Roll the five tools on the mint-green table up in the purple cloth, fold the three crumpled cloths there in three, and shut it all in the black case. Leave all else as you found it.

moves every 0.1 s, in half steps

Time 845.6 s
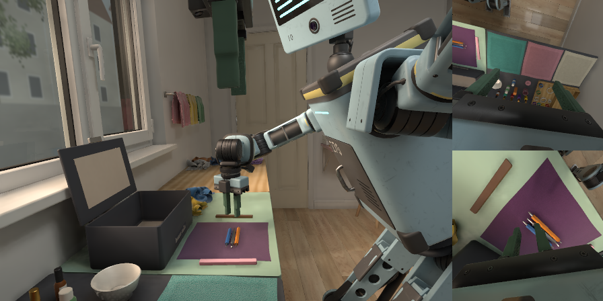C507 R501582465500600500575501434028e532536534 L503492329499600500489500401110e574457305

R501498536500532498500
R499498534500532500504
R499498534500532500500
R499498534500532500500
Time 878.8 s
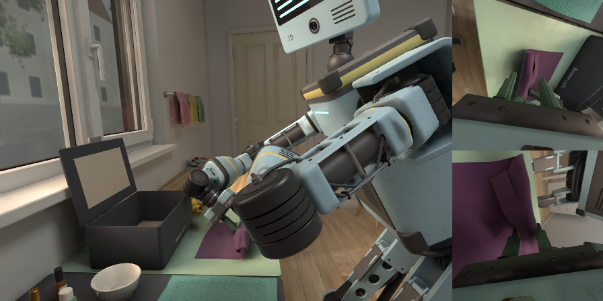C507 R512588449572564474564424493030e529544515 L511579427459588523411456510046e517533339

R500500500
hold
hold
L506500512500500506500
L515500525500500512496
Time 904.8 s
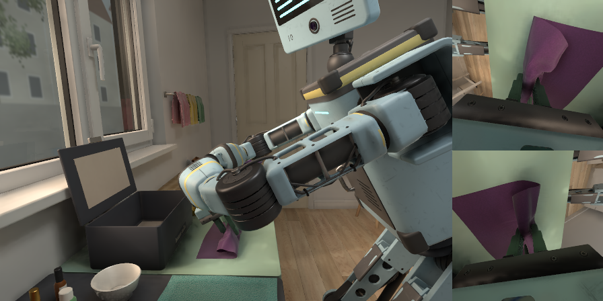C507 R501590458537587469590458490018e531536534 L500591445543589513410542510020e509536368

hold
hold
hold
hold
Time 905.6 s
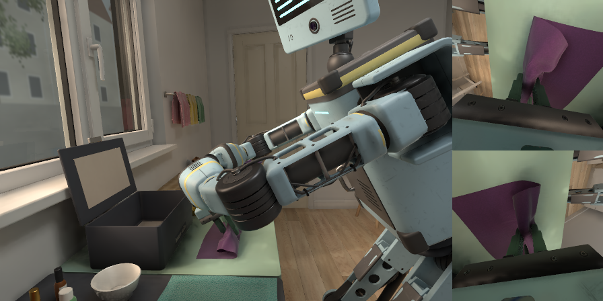C507 R501590458537587469590458490018e531536534 L500591445543589513410542510020e509536368

hold
hold
hold
hold
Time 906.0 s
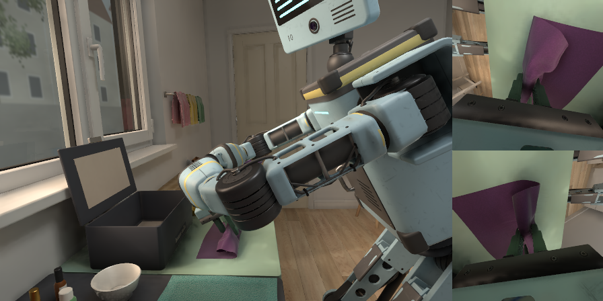C507 R501590458537587469590458490018e531536534 L500591445543589513410542510020e509536368

hold
hold
hold
hold
hold
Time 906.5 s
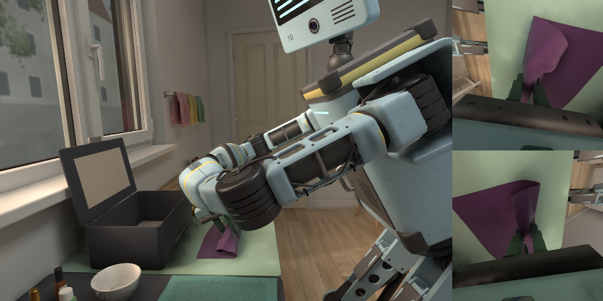C507 R501590458537587469590458490018e531536534 L500591445543589513410542510020e509536368

hold
hold
hold
hold
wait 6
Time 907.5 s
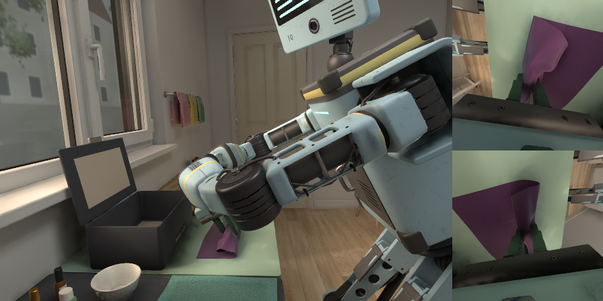C507 R501590458537587469590458490018e531536534 L500591445543589513410542510020e509536368

hold
hold
hold
hold
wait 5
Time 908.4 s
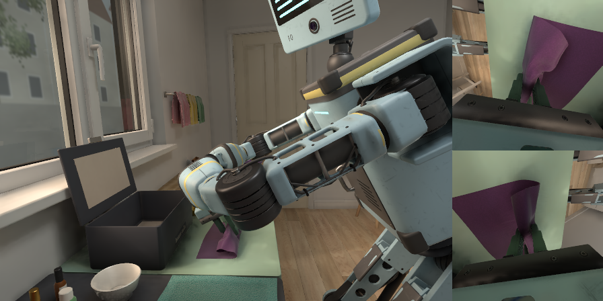C507 R501590458537587469590458490018e531536534 L500591445543589513410542510020e509536368

hold
R500500500500500500500 L500500500500500500500
hold
hold
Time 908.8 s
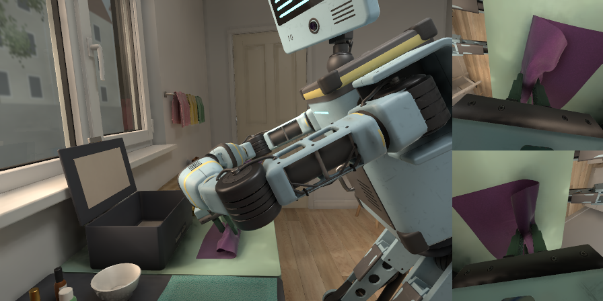C507 R501590458537588469590458490018e531536534 L500591445543589513410542510020e509536368

hold
R500500500500500500500 L500500500500500500500
hold
hold
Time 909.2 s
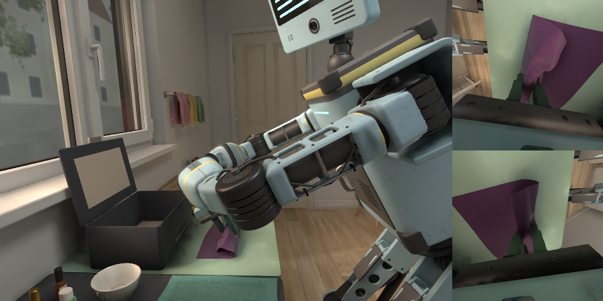C507 R501589458536588468590459490018e531536534 L499591445543589514410542510020e509536368

hold
R500500500 L500500500
hold
hold
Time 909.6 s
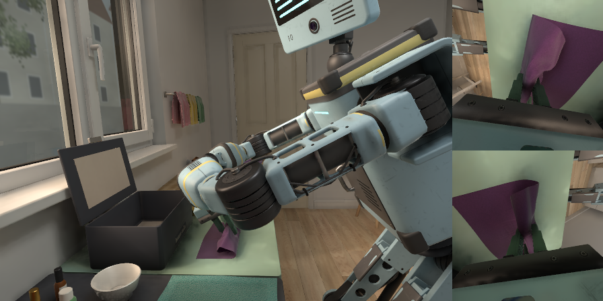C507 R500589458537588468590459490018e531536534 L499591445543589514410542510020e509536368

hold
hold
R502500500500500500514 L502500500500500500513
hold
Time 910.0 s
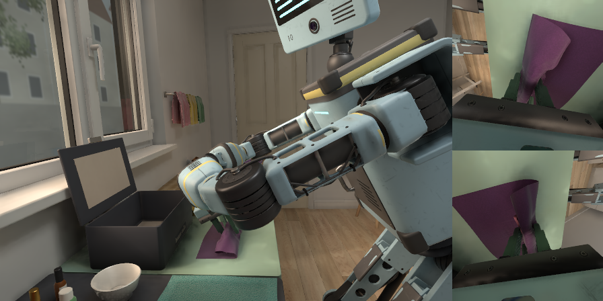C507 R501589458537588469590459490032e531536534 L499591445543589514410542511033e509536368

hold
hold
hold
hold
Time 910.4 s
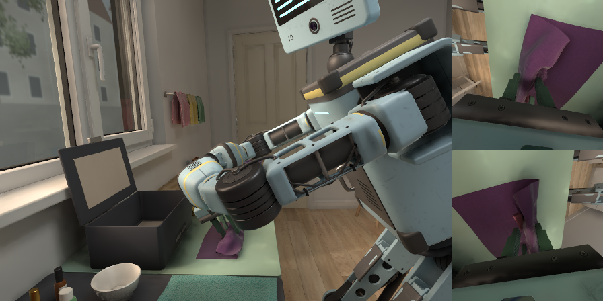C507 R501589458537588468590459490032e531536534 L499591445543589514410542510033e509536368

hold
L502498498498500500500
R500500502502500500503 L502496496498502502503
R498492504502500502500 L498488496498502504500
R494484506502500504505 L494482496
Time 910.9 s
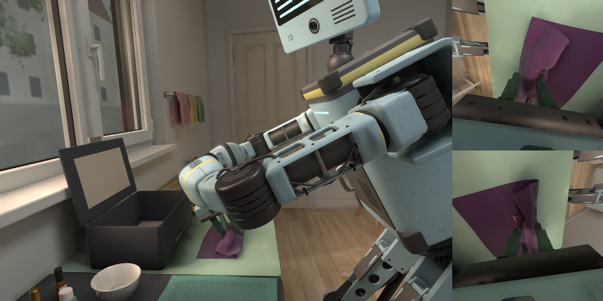C507 R501589459536588469591459489032e531535534 L500589444542590512409541511036e509535368

R492480510502500508500 L494478494500500506500
R496482510502500510511 L496480490500500512508
R500484512503500518500 L495482484505500520500
R503484516503500528507 L497484478507500526506
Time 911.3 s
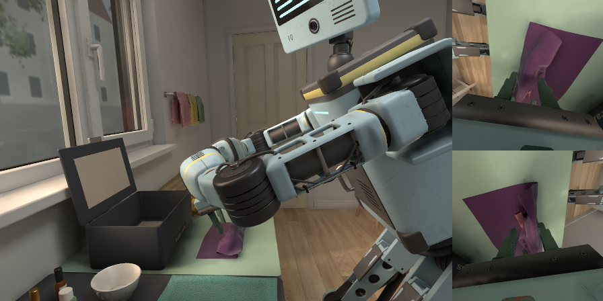C507 R500585461528591471594467488043e532533538 L498585443534593514406532511044e508532363

R507486524503500532500 L501486470509500530500
R511486528503500530504 L505486466509500530504
R515488527503500528500 L509488462509500528500
R515488523503500524500 L509490464507498524500
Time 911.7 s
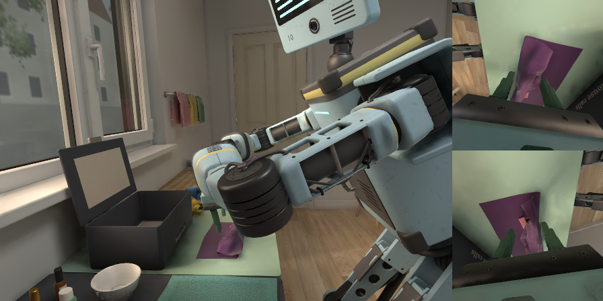C507 R501582466509596473598487488054e537530548 L498582436515597519402513512054e511531349

R513494518503500518500 L507494472505498516500
R511496514502500510500 L505496480504500510500
R506498508500498504500 L504498490
R500500502500500502503 L502500496500500502503
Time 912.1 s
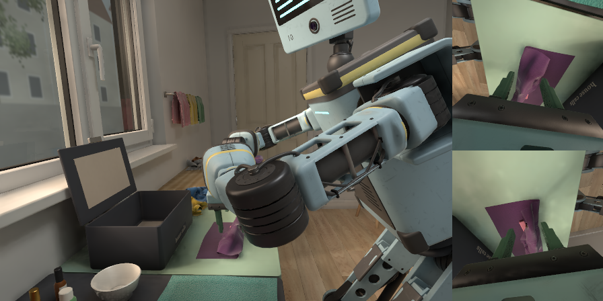C507 R504581469498597475599499488054e540530552 L500581431504597523401501512054e514530342

R498500500500500500500 L500500500
R500500500
hold
hold
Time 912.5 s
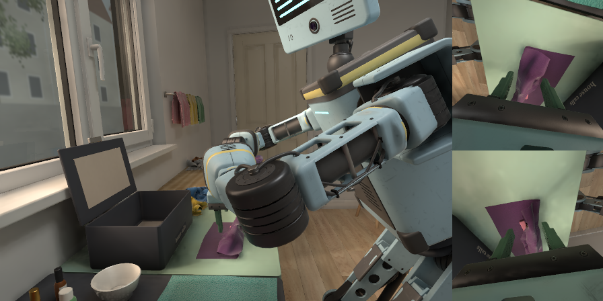C507 R504581470498597475599499488057e540530552 L500581431503597523401501512057e514530342

L498500504498494498500
R500500502 L498500506498488498496
R498500504 L498500508496480498500
R498498506 L498500510494472496496e491496516
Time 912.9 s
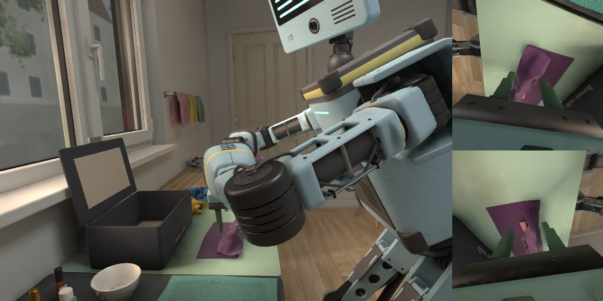C507 R504581470498597475599499488057e541530552 L500581432502598521400502501049e513531344

R498498506 L496500512494468494500
R498498506 L496500512494468496496
R500498504 L498500512494466496500
R500498504 L498500512494466494497
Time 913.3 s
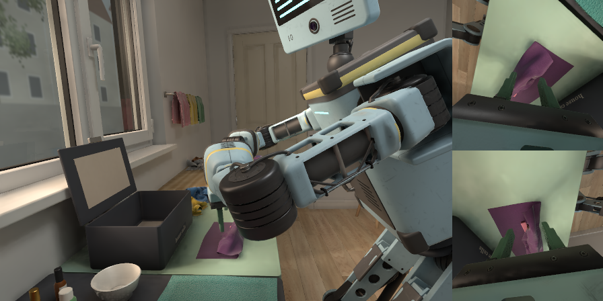C507 R504580471498597475599499488057e541529553 L499581435501599517403505476042e511531348

R500498506500500502500 L498500512494468494500
R498498506 L498500512494468496497
R498498506 L498500512494466496500
R500500506 L498500510494466496497
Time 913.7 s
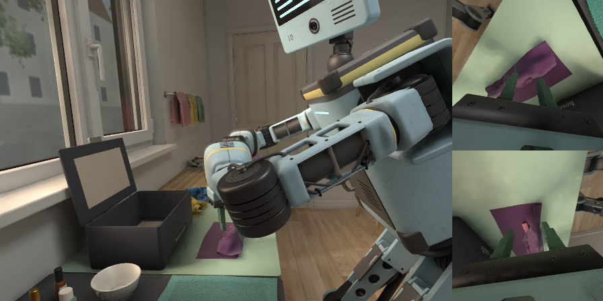C507 R504580472497597475599500488057e542529554 L499581437501599513411507455039e510532353

R500500506498500500500 L498500512494468496500
R500500504 L498500512494468496500
R500500506 L498502512496466496500
R500500506 L498502510496466498500
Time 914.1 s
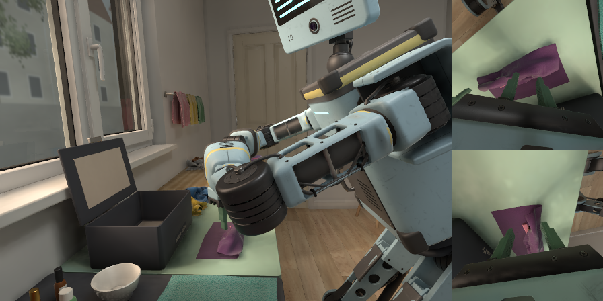C507 R504580474497597474599500488057e543529555 L499581439501600510425507434036e510533358

R500500504 L498504510496466498500
R502500504 L500504512494466498497
R502500506 L500508512494468500500
R500500506 L498508512496468500500e499502518
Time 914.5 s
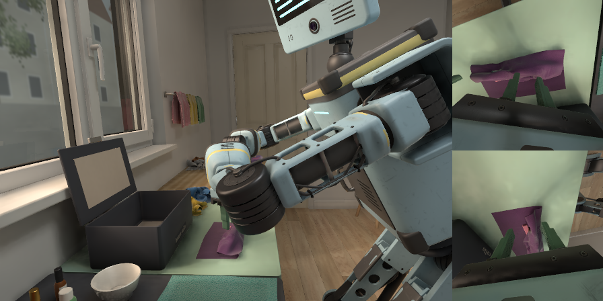C507 R504580475497597474599500488057e544529556 L498582442500600506446504416033e510535362

R500500506 L498510510496466498500
R500500506 L500508510496466498500
R500500506 L500512510496466498500
R500500506 L498510510496466500497
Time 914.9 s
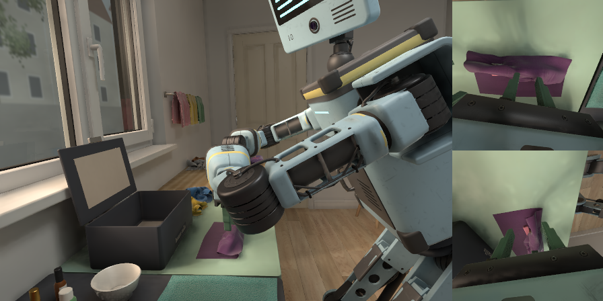C507 R504580476497597474599500488057e544528557 L498584444500600503470503405032e510537366

L500510508496470500500
R502500504 L502510508496476500500
L500508506496482500500
R500500502 L500504504498488500500
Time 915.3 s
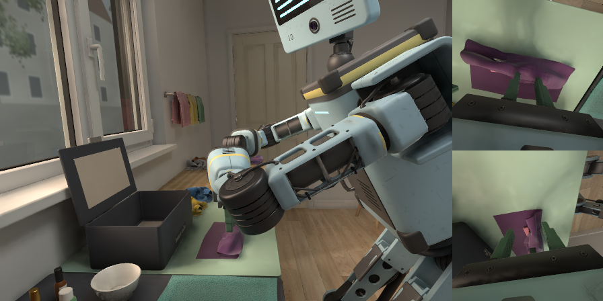C507 R504580477497596474599500488057e545528558 L498586446500600500486500401030e510539370

L500502502500494500500
hold
hold
hold
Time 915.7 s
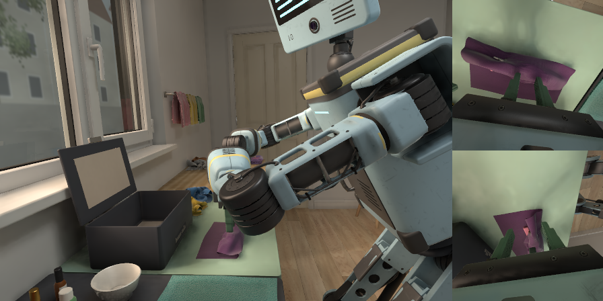C507 R504580477497597474599500488057e545528558 L498586446500600500488500401030e511539370

hold
L500502500
L500506500
L500508498
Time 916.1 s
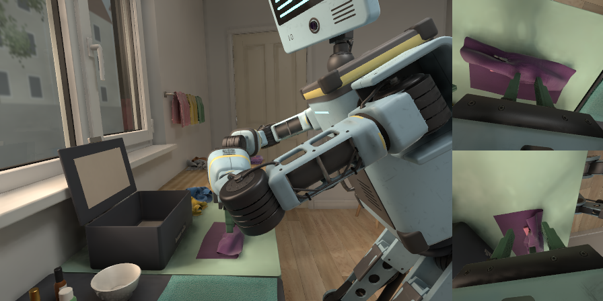C507 R504580477497597474599500488057e545528558 L499587446500600500488500401030e511539370

L500508500
L500506500
L500506500
L500500500
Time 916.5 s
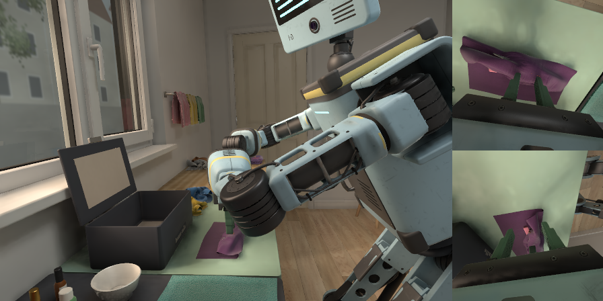C507 R504580477497597474599500488057e545528558 L498588446500600500488500401030e511540370

hold
hold
hold
hold
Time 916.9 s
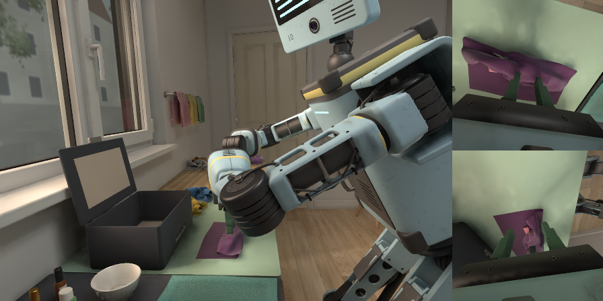C507 R504580477497597474599500488057e545528558 L498588446500600500488500401030e511540370

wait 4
L500502500
hold
hold
L500504500500500498492
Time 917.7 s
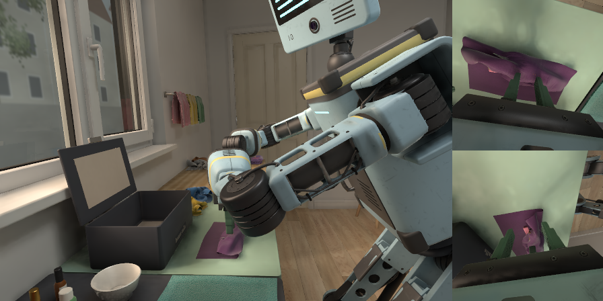C507 R504580477497597474599500488057e545528558 L498588446500600500488500401030e511540370

hold
L500502500500500500490
hold
L502502500500500500510
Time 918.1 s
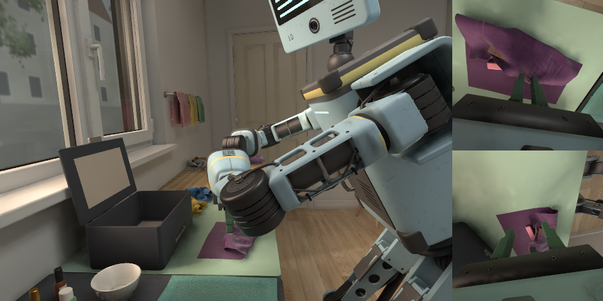C507 R504580477497597474599500488057e545528558 L498588446500600500488500401015e511540370

hold
hold
hold
L498500500500500500494
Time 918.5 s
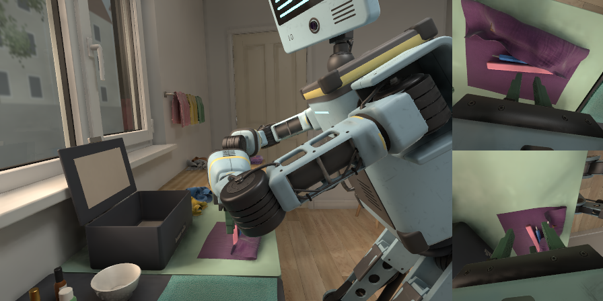C507 R504580477497597474599500488057e545528558 L499588446500600500488500401025e511540370

hold
L500500500
L500502500
L500502500500500500494
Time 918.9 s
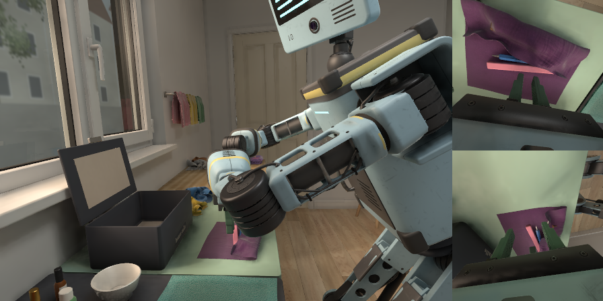C507 R504580477497597474599500488057e545528558 L498588446500600500488500401013e511540370

L500502500
L500500500500500500496
hold
L500500500500500500493
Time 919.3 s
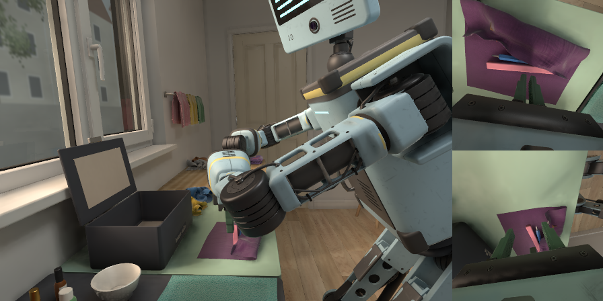C507 R504580477497597474599500488057e545528558 L498588446500600500488500401007e511540370

hold
hold
L500502500
L500504500
hold
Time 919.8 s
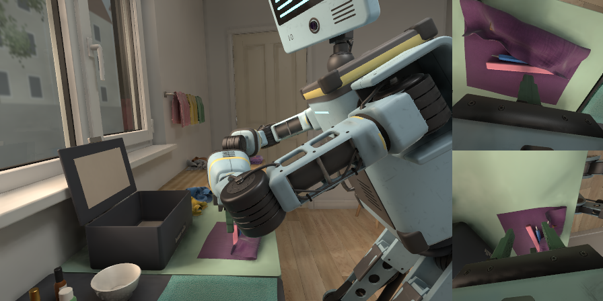C507 R504580477497597474599500488057e545528558 L498589446500600500488500401000e511540370

L500502500
hold
hold
R502496502502500500496 L502486494500506500510
R504494504506500500500 L502472488500514500500
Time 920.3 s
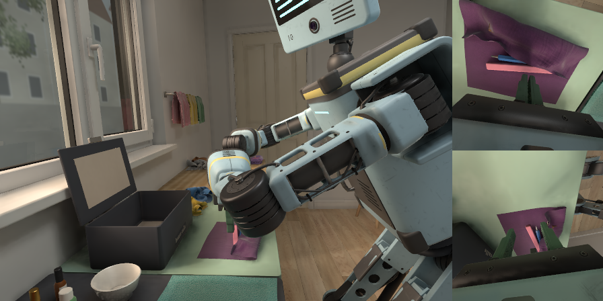C507 R504579477497597474599500488053e545528558 L499588445500600500486500401003e511540369

R508492506508500500496 L501464480502522502500
R510490508508500500500 L501466476502528502500
R510490510506500500496 L501472472502532502500
R510492510504500498500 L503480472504534500504
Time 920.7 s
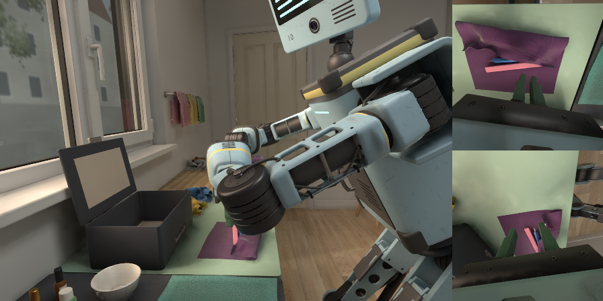C507 R506577479497598480599500488045e544526558 L499580440499600501464501407014e510536364

R510494510502500498497 L505484472504534500500
R508492508502500500500 L505486472504534502503
R508492508502500500500 L505488470504534502500
R508494508502500500496 L503490470504534502500
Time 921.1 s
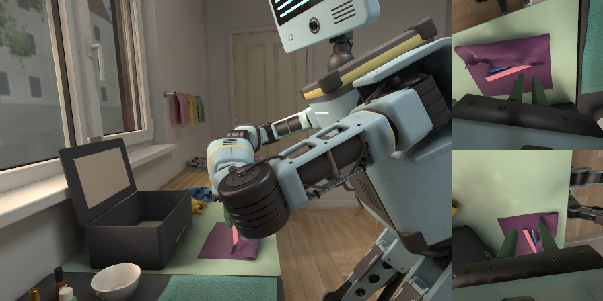C507 R508576481498598481599500488038e545525559 L500577433499600505441503419017e510534356

R508494510502500500500 L503490470504534502500
R508494510502500500500 L505492472504534502505
R508494510504500500500 L507492470504534502500e507484462
R508496508504500500496 L507494470504534502503e509484462
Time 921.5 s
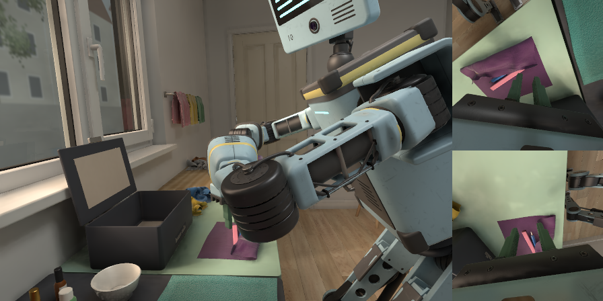C507 R510575483498599484599500488034e546524560 L501576427498600509423504437025e512531347

R508496508 L507494470504534502500e513486462
R508498510 L507496470504534502500
R508498510502500498500 L507496470504534502500
R506498508502500498497 L507498470504534500504
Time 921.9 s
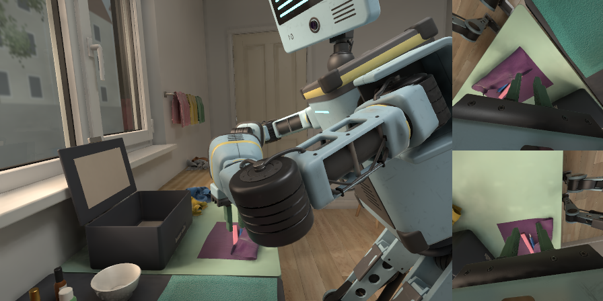C507 R512574484498599485599500488034e548524562 L502575421499599511410504456025e515529339

R504498508502500500500 L507498474504530500500
R502500508 L507500478504526502500
R502500506502500500500 L505500484502520502500
R502500504 L502500488500512500500
